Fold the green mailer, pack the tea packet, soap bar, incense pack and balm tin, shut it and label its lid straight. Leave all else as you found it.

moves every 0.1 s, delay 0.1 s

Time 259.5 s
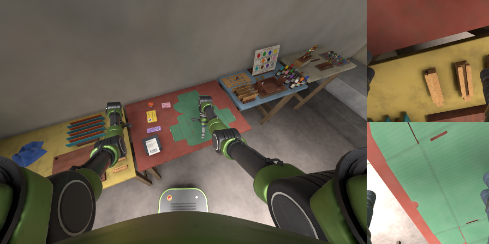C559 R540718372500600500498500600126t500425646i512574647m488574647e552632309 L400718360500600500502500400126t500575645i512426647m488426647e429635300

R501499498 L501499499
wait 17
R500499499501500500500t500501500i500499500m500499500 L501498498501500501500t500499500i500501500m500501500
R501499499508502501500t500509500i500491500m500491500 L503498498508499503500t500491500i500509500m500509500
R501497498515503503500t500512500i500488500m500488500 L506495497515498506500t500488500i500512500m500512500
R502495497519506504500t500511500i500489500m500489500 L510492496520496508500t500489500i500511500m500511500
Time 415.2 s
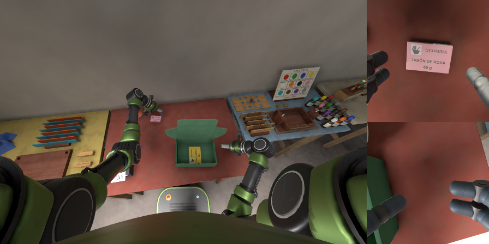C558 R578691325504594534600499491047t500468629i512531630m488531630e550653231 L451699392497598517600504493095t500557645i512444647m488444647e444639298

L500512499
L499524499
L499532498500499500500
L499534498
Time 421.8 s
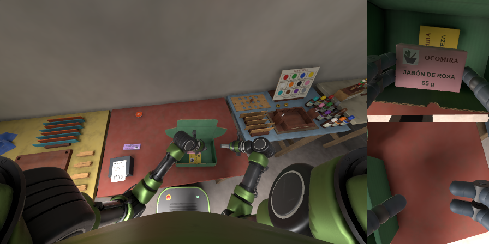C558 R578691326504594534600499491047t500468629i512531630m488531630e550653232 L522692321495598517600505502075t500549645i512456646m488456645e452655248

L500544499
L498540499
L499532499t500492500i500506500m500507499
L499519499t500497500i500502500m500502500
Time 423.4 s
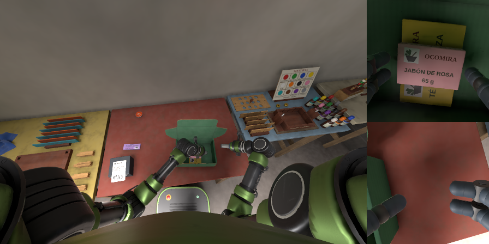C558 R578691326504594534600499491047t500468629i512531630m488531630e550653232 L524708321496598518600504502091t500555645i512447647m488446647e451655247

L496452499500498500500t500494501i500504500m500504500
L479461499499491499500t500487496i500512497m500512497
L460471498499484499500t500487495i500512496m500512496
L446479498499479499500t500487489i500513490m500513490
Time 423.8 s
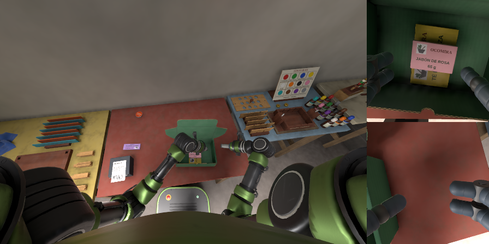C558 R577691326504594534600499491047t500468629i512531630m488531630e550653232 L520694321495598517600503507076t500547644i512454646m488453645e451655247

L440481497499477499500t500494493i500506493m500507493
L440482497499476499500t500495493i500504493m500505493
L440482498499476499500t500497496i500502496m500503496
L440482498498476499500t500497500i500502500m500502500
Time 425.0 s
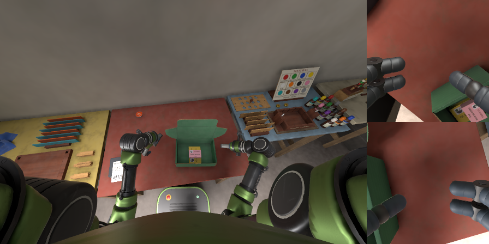C558 R578691326504594534600499491047t500468629i512531630m488531630e551653232 L459679322492600505561501580047t500532632i512467634m488468634e448653224

L446528517499476500500t500503500i500499499m500498499
L447531519499475499500t500505500i500497499m500497499
L448532519499475499500
L447532519499476499500
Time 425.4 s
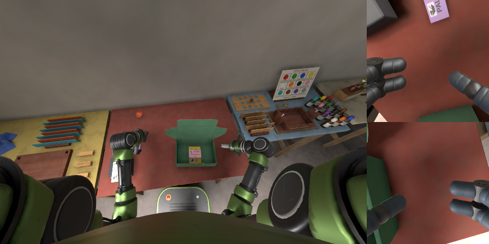C558 R578691326504594534600499491047t500468629i512531630m488531630e551653232 L441688327493600501535502594048t500533632i512468633m488468633e453654227

L448531519499476500500
L447530519499476500500
L450528518499477500500
L464519513499484500500
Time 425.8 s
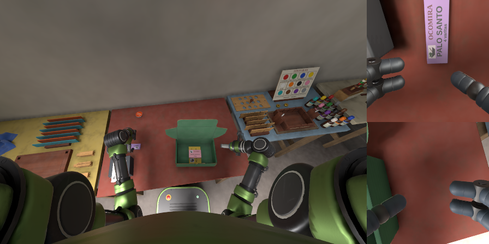C558 R578691326504594534600499491047t500468629i512531630m488531630e551653232 L423699333494600497507503600051t500534632i512466633m488467633e454655236

L481510507
hold
hold
hold
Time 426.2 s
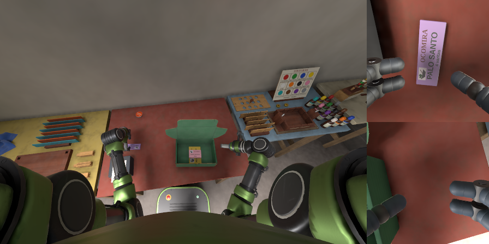C558 R578691326504594534600499491047t500468629i512531630m488531630e551653231 L416702336495600496497504600051t500534632i512466633m488467633e452655241

hold
hold
hold
L500500500
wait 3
L500512499
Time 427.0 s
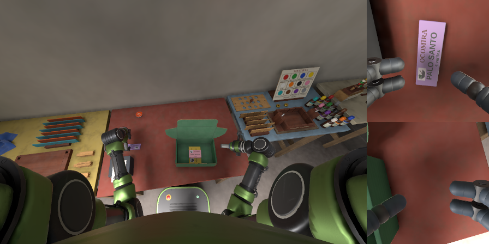C558 R578691326504594534600499491047t500468629i512531630m488531630e551653232 L416703336495600496497504600051t500534632i512466633m488467633e452655241

L500524498500499500500
L500533498
L500534498
L501531498
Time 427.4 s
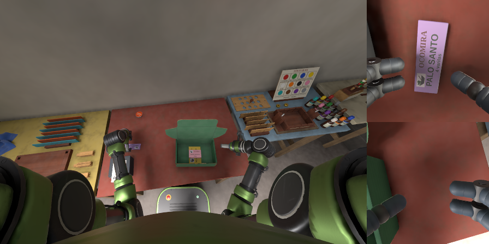C558 R578691326504594534600499491047t500468629i512531630m488531630e551653232 L416711336495600495496504600051t500534632i512466633m488467633e452655241

L501525498
L500517498
L500509499501500500500
hold
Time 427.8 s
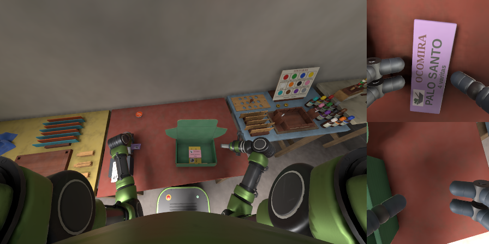C558 R578691326504594534600499491047t500468629i512531630m488531630e551653232 L416718336495600496496504600050t500534631i512466633m488467633e452655241

hold
L500503498t500502501
Lt500497499i500504498m500504498
Lt500496499i500505498m500505498
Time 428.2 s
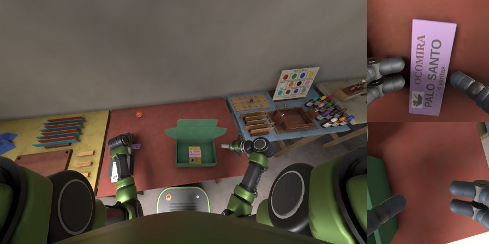C558 R578691326504594534600499491047t500468629i512531630m488531630e550653232 L416719336495600497496503600050t500533631i512466633m488467633e452655241

hold
Lt500495499i500503499m500503499
Lt500495500i500506500m500505500
Lt500495500m500505500
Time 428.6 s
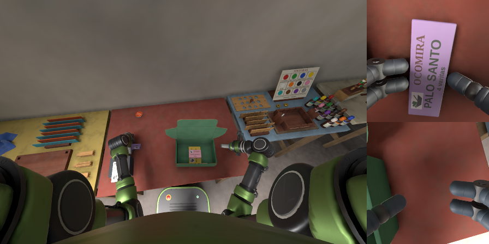C558 R578691326504594534600499491047t500468629i512531630m488531630e551653232 L416719336495600497496503600041t500529629i512471631m488472631e452655240

Lt500496501i500505500m500505500
Lt500499500i500501499m500501499
L500502498t500497498i500502498m500502498
Lt500495497i500503498m500503498
Lt500494497i500504498
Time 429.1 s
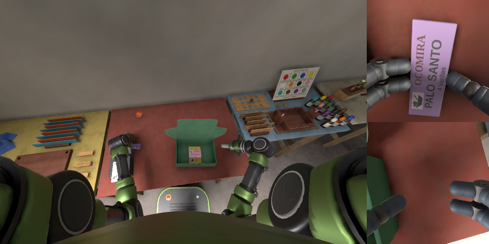C558 R578691326504594534600499491047t500468629i512531630m488531630e550653232 L416719336495600497496503600037t500528629i512474631m488474631e452655241

Lt500494499m500504499
Lt500495499
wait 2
L500490498
L500479498
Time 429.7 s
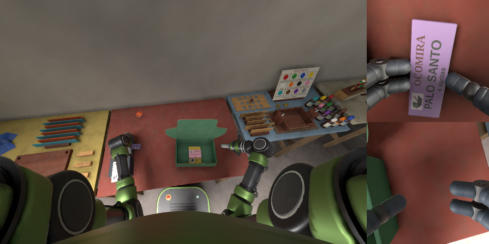C558 R578691326504594534600499491047t500468629i512531630m488531630e551653232 L416719336495600497496503600036t500527628i512474630m488474630e452655241

L500469499
L500468499
L500477499
hold
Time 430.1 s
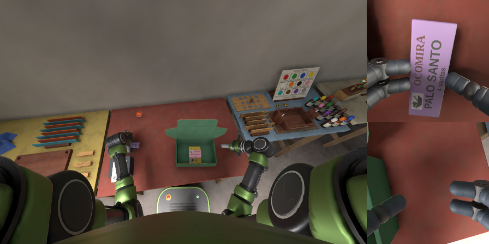C558 R578691326504594534600499491047t500468629i512531630m488531630e551653232 L416711336495600496496503600036t500527628i512474630m488474630e453655240

hold
hold
hold
L516494492500507500500
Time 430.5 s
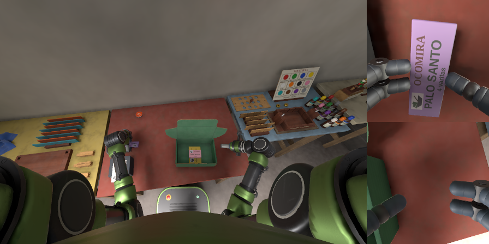C558 R578691326504594534600499491047t500468629i512531630m488531630e551653232 L416708336495600496496504600036t500527628i512474630m488474630e452655240

L533490485500515500500
L546486479500520500500
L550486477500522500500
L550486476500522500500
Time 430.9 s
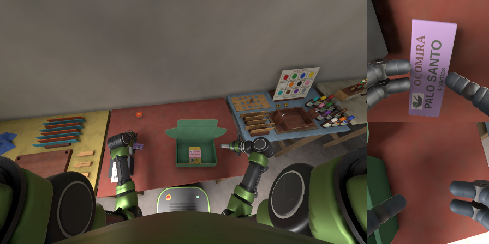C558 R578691326504594534600499491047t500468629i512531630m488531630e551653232 L427705331494600497512504599036t500527628i512474630m488474630e454655234

L549486476500522499500
L549486476500522499500
L549486477500523499500
L549486476500523499500
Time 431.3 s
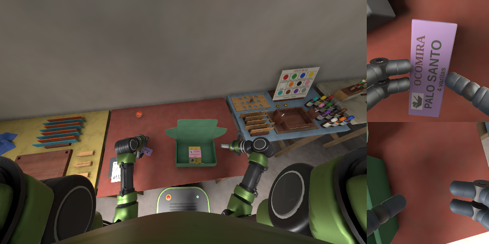C558 R578691326504594534600499491047t500468629i512531630m488531630e551653232 L446700322493600499541504591036t500527628i512474630m488474630e453652222

L549486477500522499500
L549487477500522499500
L550487479499522499500
L551489483499522499500
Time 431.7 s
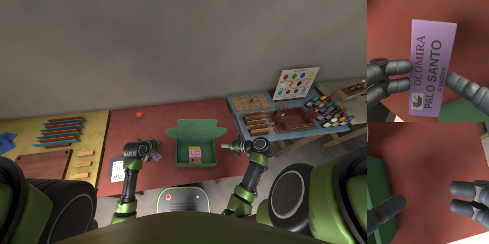C558 R578691326504594534600499491047t500468629i512531630m488531630e550653232 L461696316493600501561504579036t500527628i512474630m488474630e449651217

L553490489500522499500
L554493496500522500500
L555495503500522500500
L555496507499522499500
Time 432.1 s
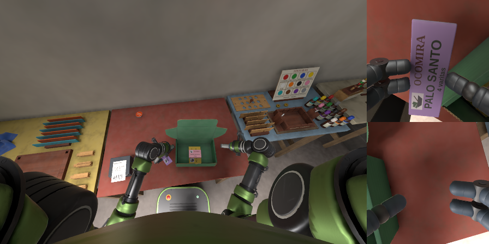C558 R578691326504594534600499491047t500468629i512531630m488531630e551653232 L479693313493600503580504560036t500527628i512474630m488474630e442651219

L556497509499523499500
L556497509500523499500
L556497509500522499500
L555497508500522499500
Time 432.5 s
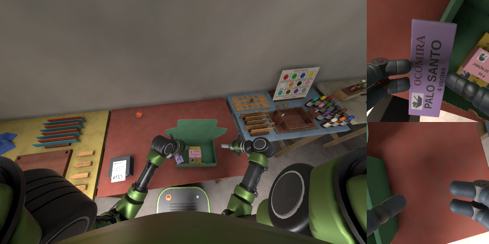C558 R578691326504594534600499491047t500468629i512531630m488531630e550653232 L498692316494600504593504537036t500527628i512474630m488474630e442654232

L554496508500522499500
L555496508500522499500
L552499508500521499500
L536513505500515499500
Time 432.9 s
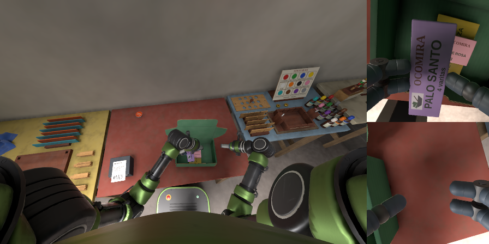C558 R578691326504594534600499491047t500468629i512531630m488531630e550653232 L517691319495600505599504511036t500527628i512474630m488474630e450656246

L518529502
L505541500
L500545499
L499540499
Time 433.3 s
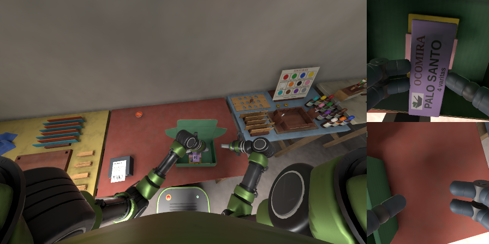C558 R578691326504594534600499491047t500468629i512531630m488531630e550653232 L524701320496600505600504501036t500527628i512474630m488474630e454655251

L499532499t500496499i500503499m500503499
L499519499t500499500i500501500m500501500
Lt500501500i500499500m500499500
L500500499t500502500i500498500m500498500
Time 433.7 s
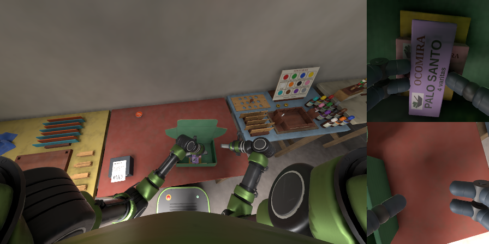C558 R578691326504594534600499491047t500468629i512531630m488531630e550653232 L524711320496600505600504501037t500528629i512474631m488474631e453655250

Lt500503500i500496500m500496500
L500497499t500504501i500496500m500495500
Lt500505502i500495501m500495501
hold
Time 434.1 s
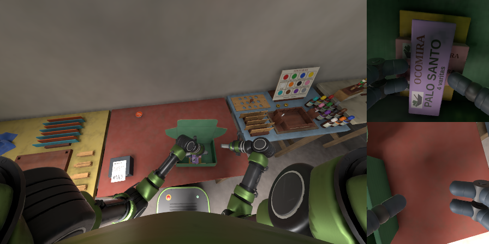C558 R578691326504594534600499491047t500468629i512531630m488531630e550653232 L524711320496600505600504501044t500531629i512470631m488470631e453655250

Lm500498501
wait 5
L499499499
hold
hold
L499484499
L499467499
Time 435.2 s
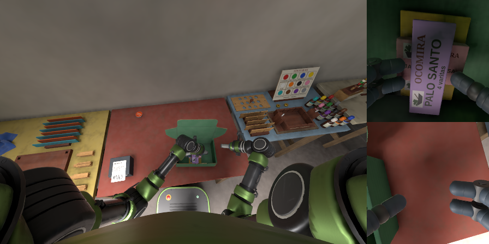C558 R578691326504594534600499491047t500468629i512531630m488531630e550653232 L524711320496600505600504501049t500534631i512468632m488467632e453655250

L500455499
L496454498500499500500t500504506i500495506m500496506
L478464495500495500500t500509514i500489515m500489515
L457476492500490500500
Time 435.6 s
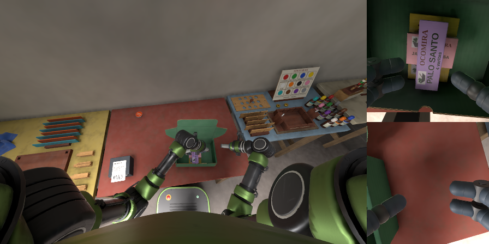C558 R578691326504594534600499491047t500468629i512531630m488531630e550653232 L523697320497600506600503502054t500536634i512465635m488465635e453655250

L441485489500486500500
L435488488500485500500t500503503
L434488488500484501500i500500501
L435489488500484501500
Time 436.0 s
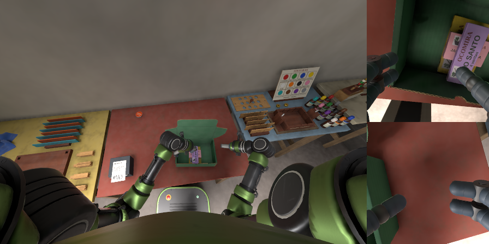C558 R578691326504594534600499491047t500468629i512531630m488531630e551653232 L504691317497600505598502518071t500544645i512456646m488456647e447655240

L435489489500484501500
L435490491500485501500
L436494500500485501500
L438499512500484501500
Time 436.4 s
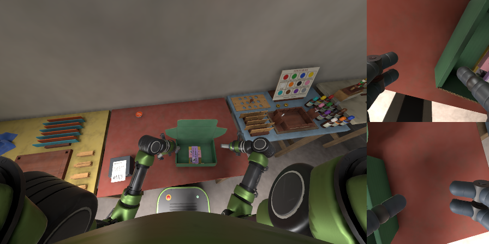C558 R578691326504594534600499491047t500468629i512531630m488531630e550653232 L482687313496600504593503536072t500545645i512456647m488456647e443653226

L445505528500484501500
L452510541500484501500
L457514549500485501500
L460515553500485501500
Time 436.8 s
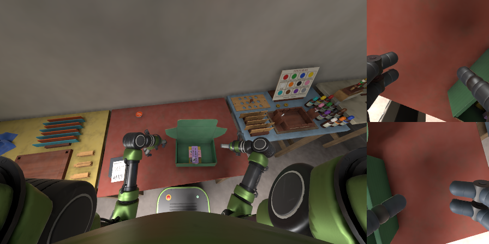C558 R578691326504594534600499491047t500468629i512531630m488531630e550653232 L461690325495600503584503554072t500545645i512456647m488456647e450654231

L460515553500484501500
L461514553501484500500
L461514552501484500500
L461514552501484500500
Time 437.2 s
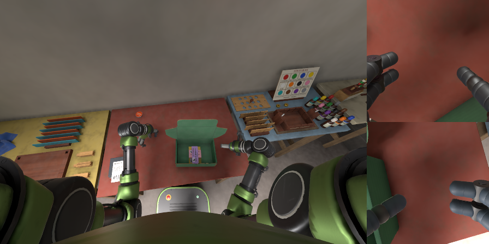C558 R578691326504594534600499491047t500468629i512531630m488531630e551653232 L450694341495600501574503567072t500545645i512456647m488456647e450655243

L461514552501484501500
L462513553501485501500
L464509555501485501500
L467506557501484500500
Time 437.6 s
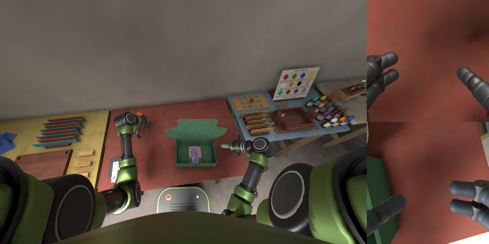C558 R578691326504594534600499491047t500468629i512531630m488531630e551653231 L437699359494600500560503580072t500545645i512456647m488456647e447655259

L471502559501484500500
L474499560501484501500
L475497561501485501500
L476496561501485501500
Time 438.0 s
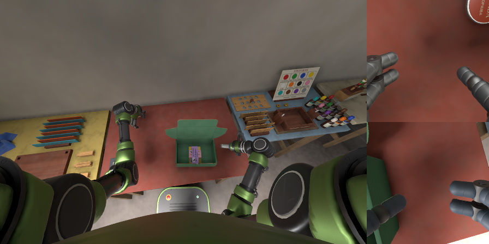C558 R578691325504594534600499491047t500468629i512531630m488531630e551653231 L426701380494600499544503590072t500545645i512456647m488456647e442650278

L476496561501485500500
L477495558501485500500
L484496540501489500500
L492497520
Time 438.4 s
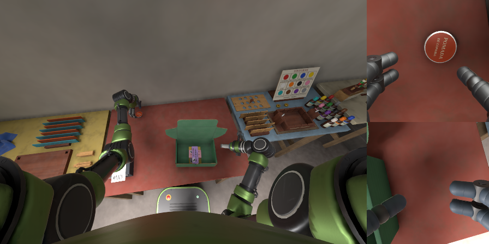C558 R578691325504594534600499491047t500468629i512531630m488531630e551653231 L418700400495600498527503596072t500545645i512456647m488456647e437638298

hold
hold
hold
hold
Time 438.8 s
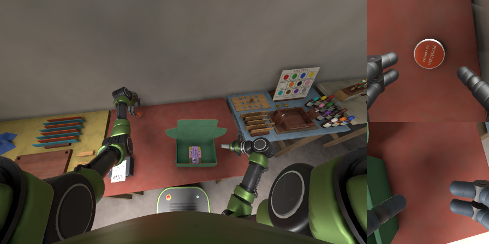C558 R578691325504594534600499491047t500468629i512531630m488531630e550653231 L417699403494600499524503597072t500545645i512456647m488456647e436635303

hold
hold
L501499500
L501499500
hold
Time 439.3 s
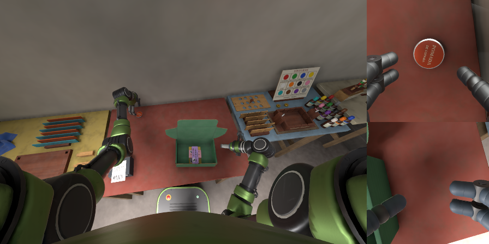C558 R578691325504594534600499491047t500468629i512531630m488531630e551653231 L417699404494600499524503597072t500545645i512456647m488456647e436634303

hold
L500511499
L501524498
L501533497
L501534498
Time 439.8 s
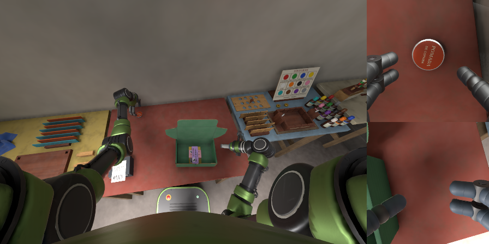C558 R578691325504594534600499491047t500468629i512531630m488531630e550653231 L417703404495600499524503597072t500545645i512456647m488456647e436634304

L500530498
L500525498
L500516498
L500510498t500496495i500504494m500504494
